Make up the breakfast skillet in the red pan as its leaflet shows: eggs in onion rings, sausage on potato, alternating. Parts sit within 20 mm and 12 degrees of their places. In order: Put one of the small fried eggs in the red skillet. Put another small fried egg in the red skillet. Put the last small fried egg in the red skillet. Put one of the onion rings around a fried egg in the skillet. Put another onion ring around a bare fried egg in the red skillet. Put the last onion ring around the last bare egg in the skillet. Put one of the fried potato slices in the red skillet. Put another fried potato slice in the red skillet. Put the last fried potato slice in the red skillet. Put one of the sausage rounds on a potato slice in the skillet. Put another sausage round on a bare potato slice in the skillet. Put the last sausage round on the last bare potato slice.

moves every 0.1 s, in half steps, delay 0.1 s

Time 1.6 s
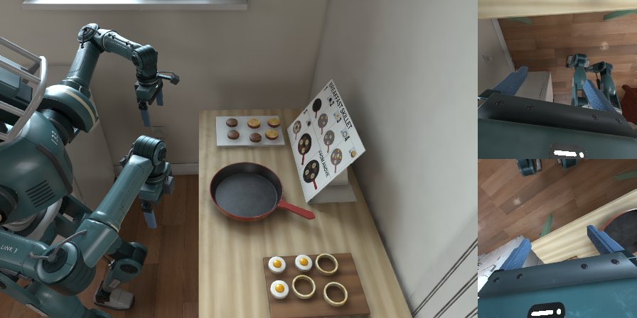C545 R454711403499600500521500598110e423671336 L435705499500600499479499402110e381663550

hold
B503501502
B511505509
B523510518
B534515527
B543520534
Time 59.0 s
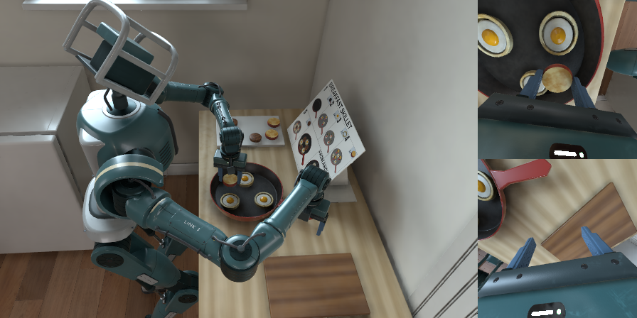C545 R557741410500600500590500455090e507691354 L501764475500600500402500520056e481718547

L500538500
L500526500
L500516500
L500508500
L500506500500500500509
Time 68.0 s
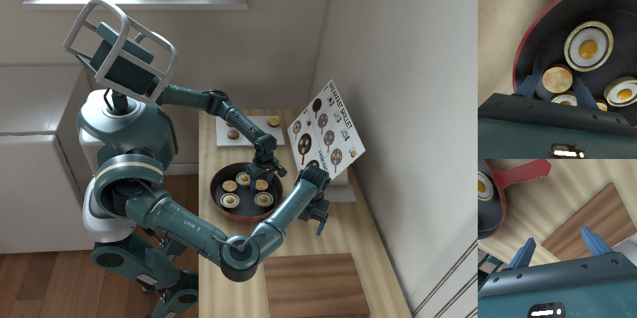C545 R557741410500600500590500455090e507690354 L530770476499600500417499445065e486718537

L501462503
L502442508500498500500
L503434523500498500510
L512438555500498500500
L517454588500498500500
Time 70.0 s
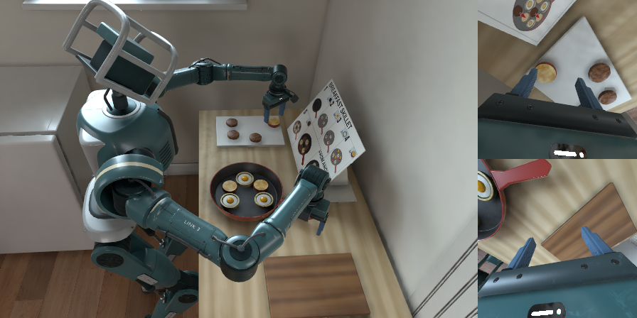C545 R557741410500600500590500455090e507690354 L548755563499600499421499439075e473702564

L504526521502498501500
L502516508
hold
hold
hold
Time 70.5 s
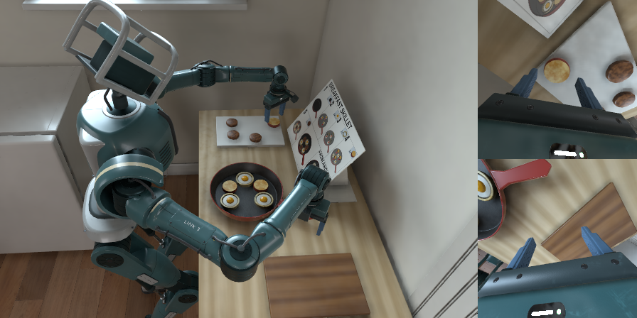C545 R557741410500600500590500455090e507690354 L549760569499600500422499438075e475703562

hold
L503520499
L503536499500500500488
L501540498
L500528500
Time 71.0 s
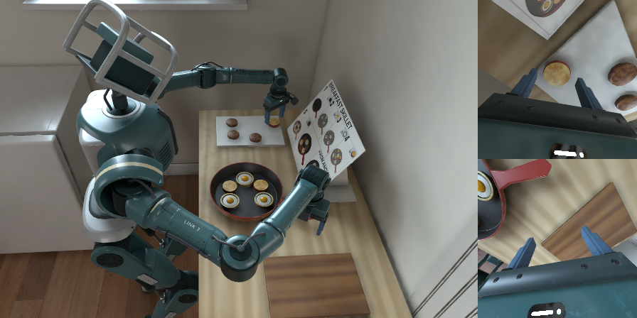C545 R557741410500600500590500455090e507690354 L550765569499600500422499438068e475705560

L500516500
hold
hold
L500498500500500500491
hold
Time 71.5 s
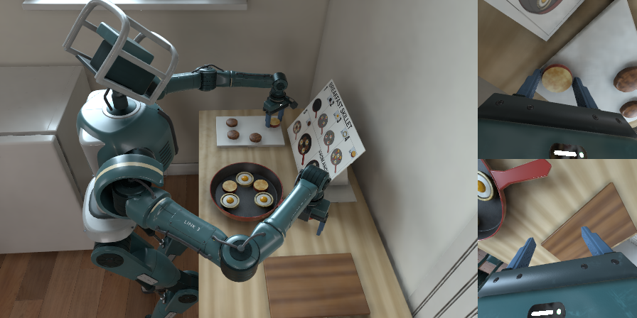C545 R557741410500600500590500455090e507690354 L550768569499600500422500438063e476706560

hold
L500500500
L500498500
L500486500
L500470500
L500452500
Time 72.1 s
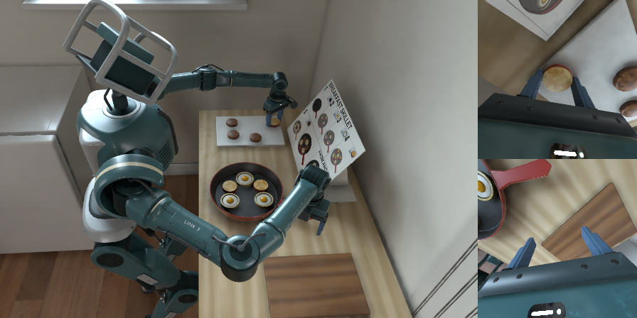C545 R557741410500600500590500455090e507690354 L550766569499600500422499438055e475705560

L501442498
L502444501
L500458500
L500478500e497482505
L500492500e499492502
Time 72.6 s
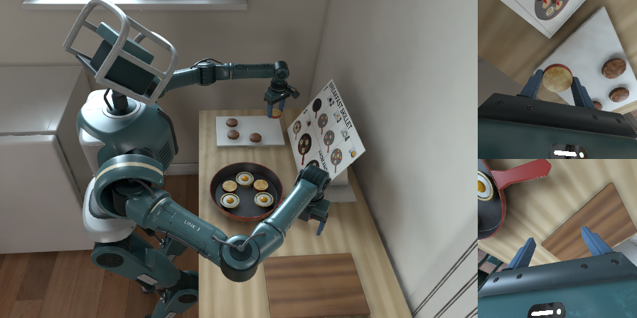C545 R557741410500600500590500455090e507690354 L550754569499600500422500438055e475700562

L500498500e500498500
hold
hold
L497500485500494500500
L491500467500488500500
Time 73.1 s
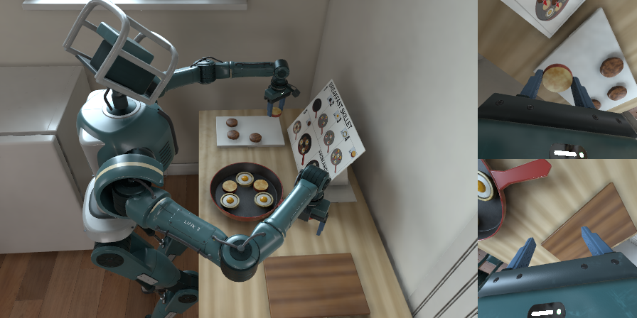C545 R557741410500600500590500455090e507690354 L550753568499600500422500438055e475700563

L485500446500484500500
L482500430501480498500
L478500412500478500500
L475500401498478499500
L471500396498478499500e496512500
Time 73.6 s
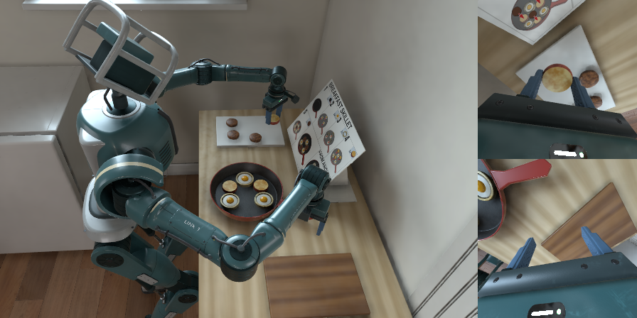C545 R557741410500600500590500455090e507690354 L545753551499600501433500425055e471704564

L471500396500478500500e503508495
L472500395499478502500
L473502393497478501500
L473500393498478499500
L472500395500478500500
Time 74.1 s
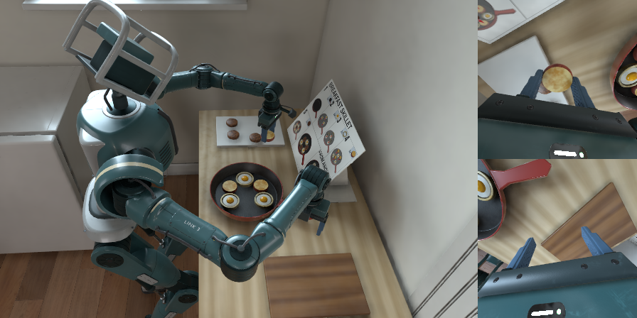C545 R557741410500600500590500455090e507690354 L537753523500600500450500414055e474708561

L472500395500480500500
L472500395498480499500
L474500396498478499500
L472500395499478502500
L472500395499478502500e537500447
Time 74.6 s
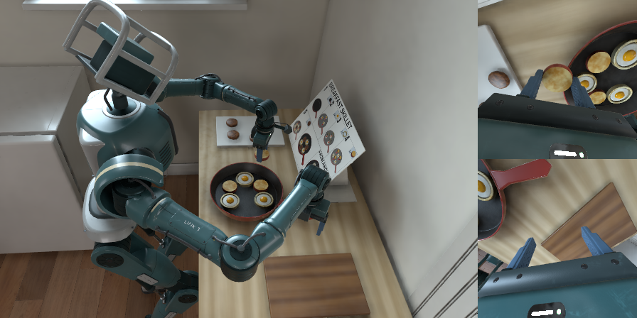C545 R557741410500600500590500455090e507690354 L530753496500600500467500406055e481713549

L472500395500478500500e538488448
L474498396498478499500e535496442
L472500395498478499500e535496435
L471504396500478500500e534490432
L474506400500478500500e529496429
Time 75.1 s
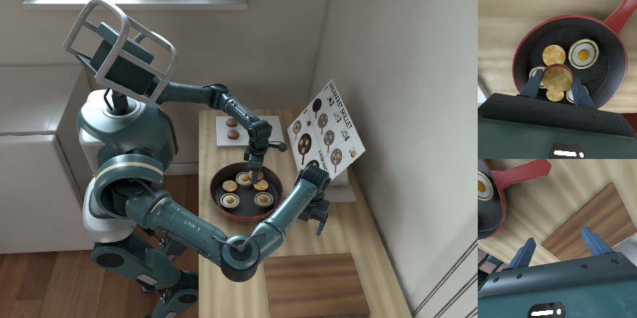C545 R557741410500600500590500455090e507690354 L522754469500600501487500401055e491711533

L477514414497478501500
L483520433497480501500
L489522459500482500500
L494520478500486500500
L498512492
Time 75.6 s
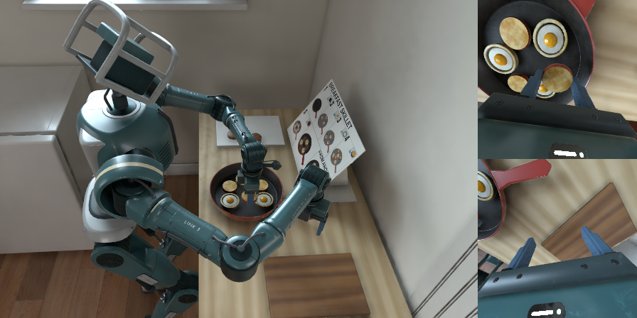C545 R557741410500600500590500455090e507691354 L518758451499600501505501400055e493714521

L499504497498498499500
hold
L500500500
L500504500
L500524500
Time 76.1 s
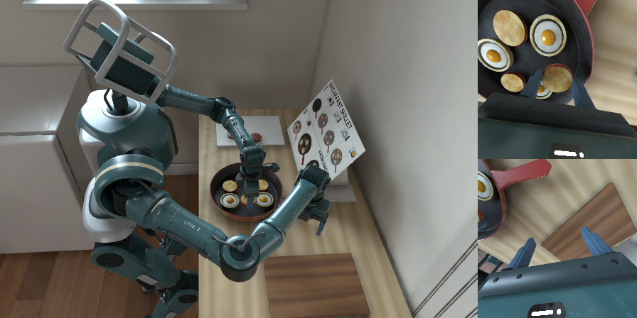C545 R557741410500600500590500455090e507691354 L517759450499600500507500400055e493715521

L500546500
L498550499
L500540500
L500524500
L500516500
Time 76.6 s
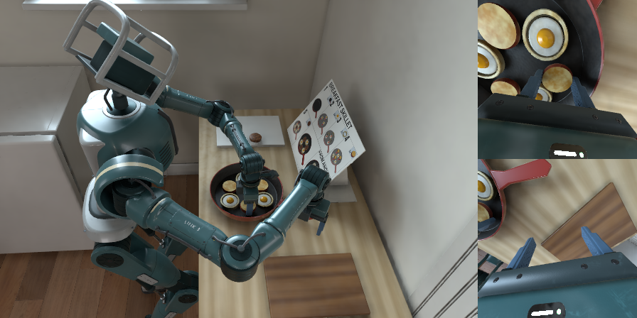C545 R557741410500600500590500455090e507691354 L517769450499600500507500400055e491719520

L500510500
L500506500500500500510
hold
hold
hold
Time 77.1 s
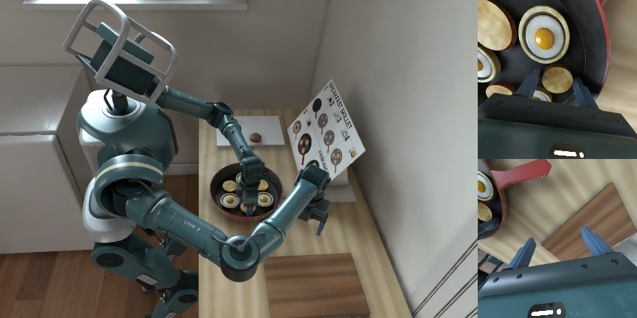C545 R557741410500600500590500455090e507691354 L517771450499600500507500400065e490720520

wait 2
L500482500
L500462500
L502442508500508500500
L503432520502516501504e514458520
L507436552500520500500e506460547
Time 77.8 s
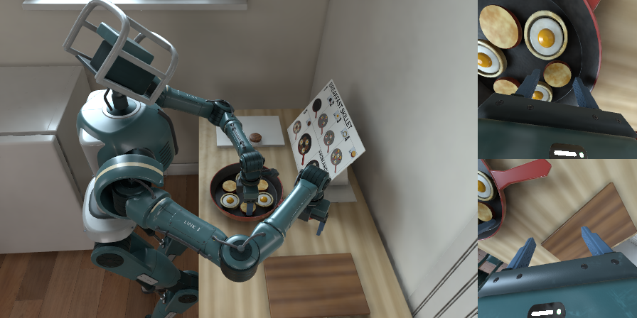C545 R557741410500600500590500455090e507690354 L518762451499600500503500400067e493715522

L510450584500520500500
L512474605500520500500
L512490613502520501500
L513500615502520501500
L513500615502520501500
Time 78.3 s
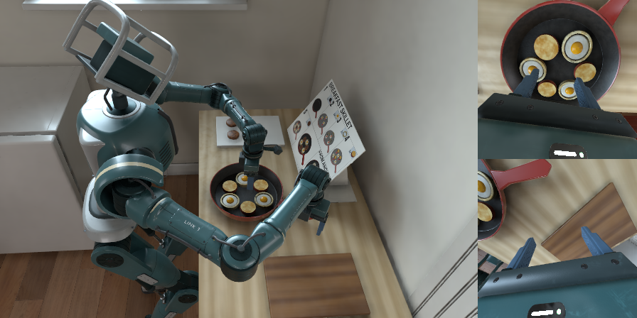C545 R557741410500600500590500455090e507690354 L520753475500600500485500401069e486709544

L513500615502520501500
L514500614500520500500
L513502615500520500500
L513500615502520501500
L514500614502520501500e453476551
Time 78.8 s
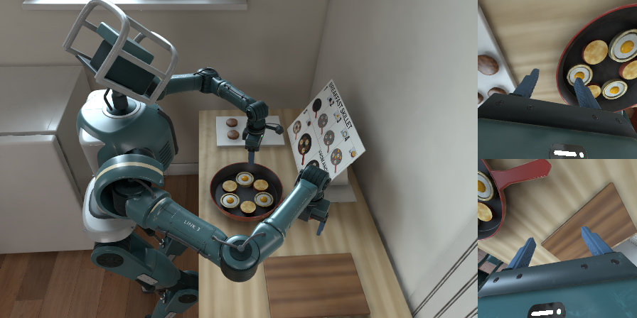C545 R557741410500600500590500455090e507690354 L524753505500600500467500406069e473706562

L514500614500520500500
L511504614500520500500
L510510609502520501500
L510520593502520501500
L508528571500520500500
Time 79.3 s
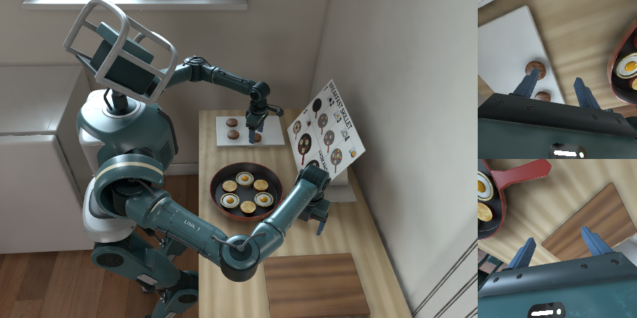C545 R557741410500600500590500455090e507690354 L527755534500600500450500413069e462702572

L505530544500518500500
L502526522502514501500
L501516507
hold
hold
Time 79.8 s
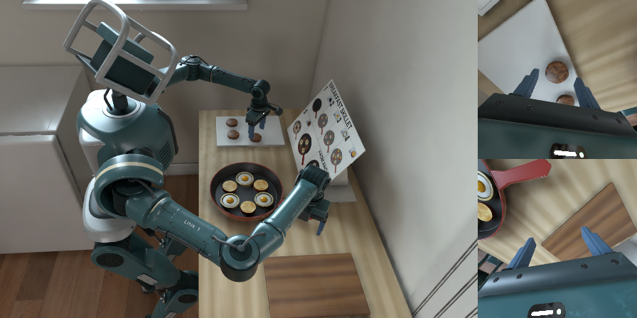C545 R557741410500600500590500455090e507690354 L528760542499600500440500420069e460703573

hold
hold
hold
L501498498
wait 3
L497520501
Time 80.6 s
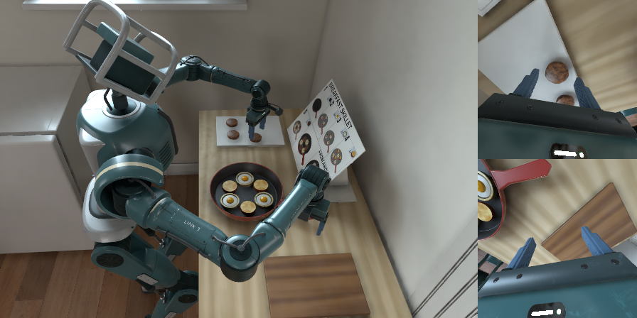C545 R557741410500600500590500455090e507690354 L528760542499600500440500420069e460703572

L494538503500500500489
L494540503
L499528502
L501516498
hold
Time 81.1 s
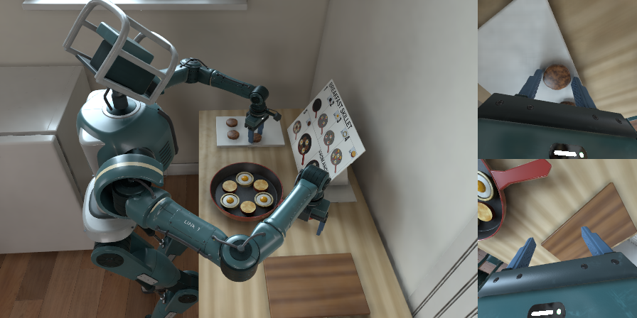C545 R557741410500600500590500455090e507690354 L528768542499600500441500420058e459706572

hold
L499500502500500500490
hold
L500500500
hold
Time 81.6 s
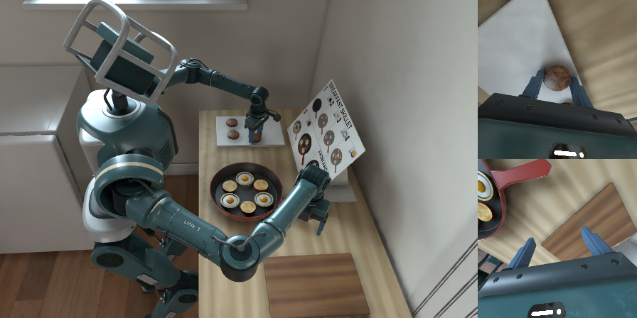C545 R557741410500600500590500455090e507690354 L528768542499600500441500420051e459706572

L500496500
L500486500
L500470500
L501452498
L503440499e501472507
L502444501
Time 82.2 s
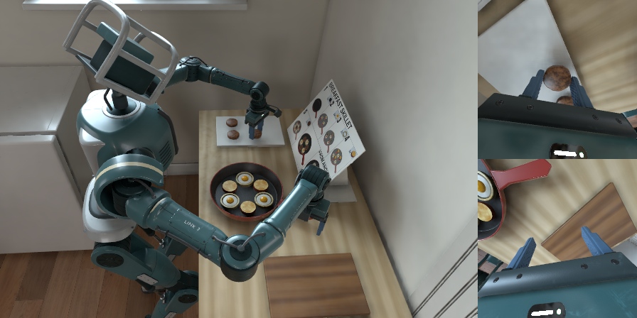C545 R557741410500600500590500455090e507690354 L528761542500600500440500420051e459704573

L499458502500500500500
L500478500
L500492500
hold
hold
L501500482
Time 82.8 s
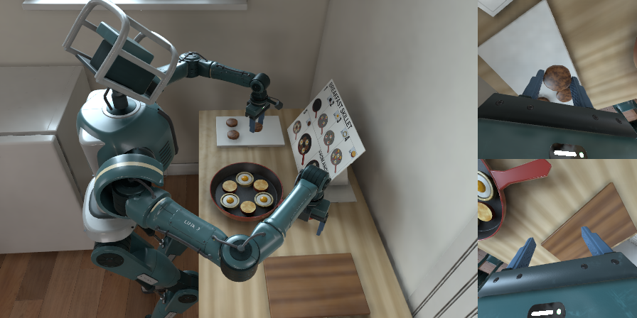C545 R557741410500600500590500455090e507690354 L528753542500600500440500420051e460700574

L502500464
L503500442
L504500424
L503500405
L505500393
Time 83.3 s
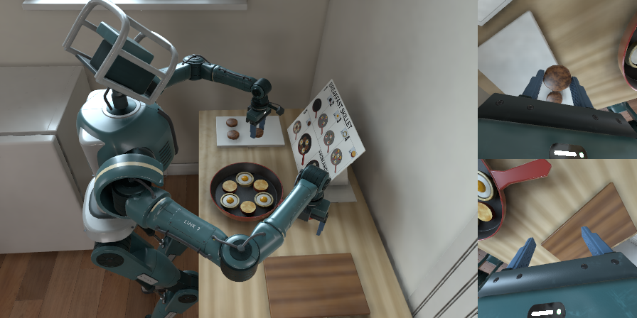C545 R557741410500600500590500455090e507690354 L528753531499600500440500420051e464701570

L506500388498500499500
L506500388e555508448
L504500387e556506442
L506500388e555508435
L504504395e549510433
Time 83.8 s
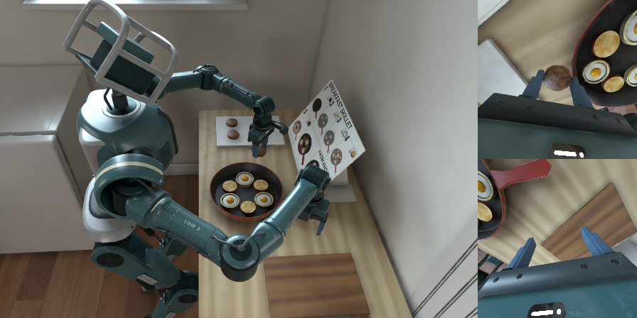C545 R557741410500600500590500455090e507690354 L529753500500600500440500420051e481705554

L503508405
L503514417
L503522430
L502534455
L501542478
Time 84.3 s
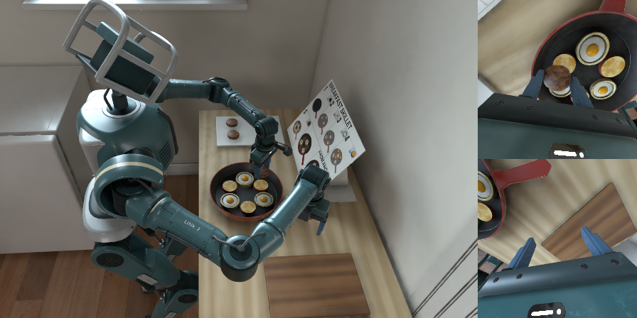C545 R557741410500600500590500455090e507690354 L530757478499600500440500420051e489709539

L500540491
L499534497
L500524500
L499516502
L500510500
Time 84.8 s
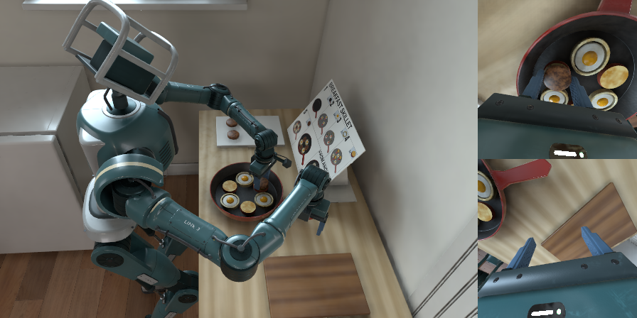C545 R557741410500600500590500455090e507690354 L530766476500600500441500420051e488712538

L500506500500500500511
hold
hold
hold
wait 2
L502484501
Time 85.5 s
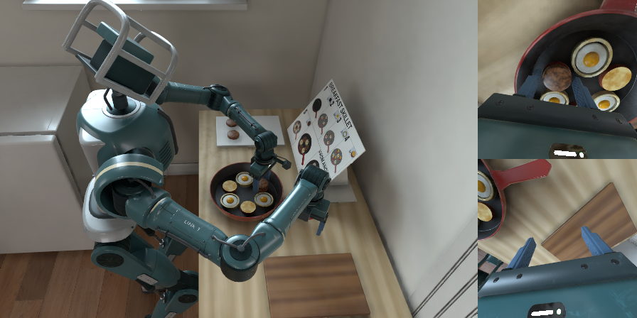C545 R557741410500600500590500455090e507690354 L530767476499600500441500420062e488713538

L501466503
L494450515500496500500
L487446532500492500508
L479452557500492500500
L471466580500492500500e464478572
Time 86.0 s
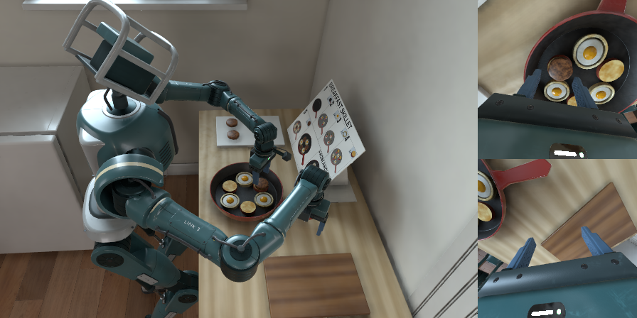C545 R557741410500600500590500455090e507690354 L529756480500600500443500418069e486708545

L466482593500492500500
L465494595502492501500
L464500597501492503500
L464500597499492502500
L464500597500492500500
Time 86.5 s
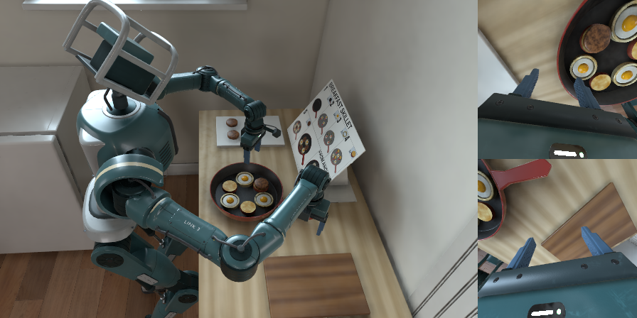C545 R557741410500600500590500455090e507690354 L520753505500600500449500414070e470705565

L464500597502492501500
L464500597502492501500
L464502597500490500500
L464506597500490500500
L466512593502492501500
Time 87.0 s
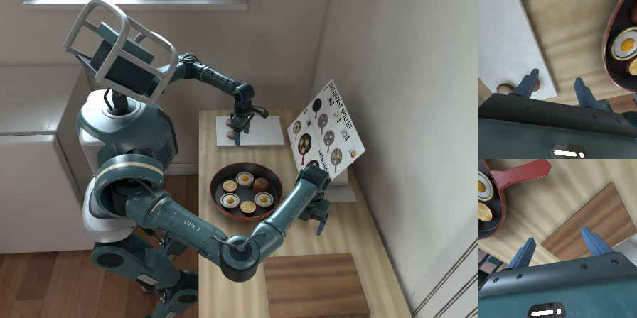C545 R557741410500600500590500455090e507690354 L511753528500600500455500410070e454702576

L472520578502492501500
L478526559500492500500
L487528536500494500500
L492524518500494500500
L496514507
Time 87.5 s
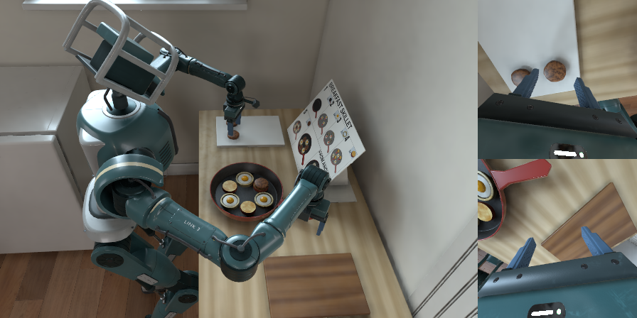C545 R557741410500600500590500455090e507690354 L505759546500600500462500407070e438698582

hold
hold
L501520498
L501538498500500500488e505502498
L498540499e506506497
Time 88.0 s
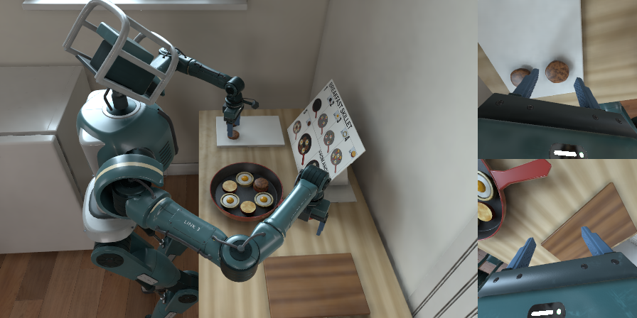C545 R557741410500600500590500455090e507690354 L504763546500600500463500407068e439699582

L499528502
L497516501
L500506500
hold
L500500500500500500491
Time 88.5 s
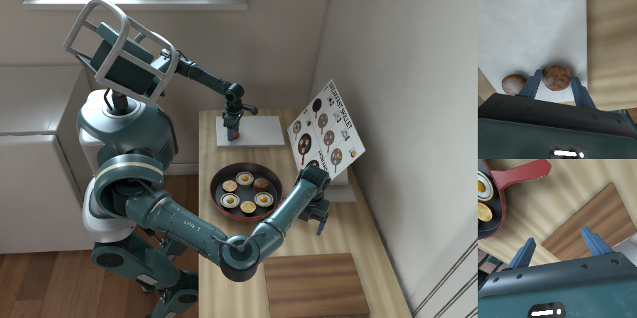C545 R557741410500600500590500455090e507690354 L504768546500600500464500407058e439700581

hold
hold
hold
L500498500
L500486500
L501470498
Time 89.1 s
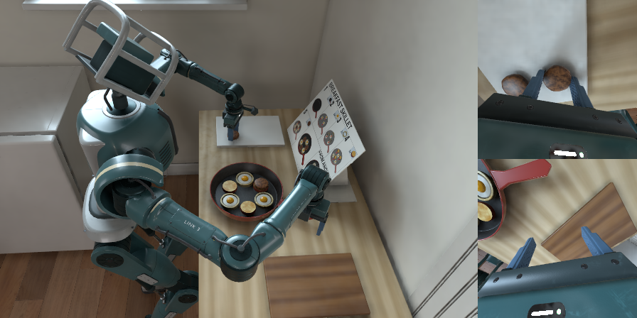C545 R557741410500600500590500455090e507690354 L504768546500600500464500407051e439700581

L501450498
L502440501
L500446500
L500460500
L500478500
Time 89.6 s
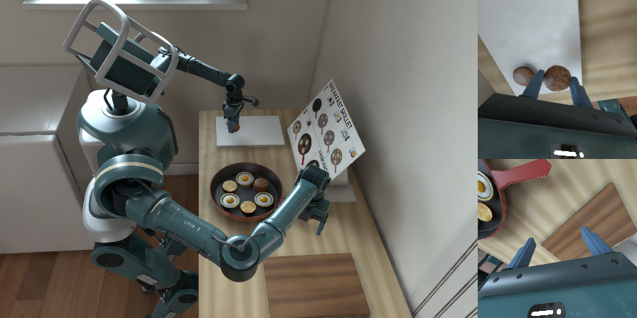C545 R557741410500600500590500455090e507690354 L504755546500600500463500407051e438696582

hold
L500498500
hold
L499500497
L500500484500490500500
L500500468500480500500
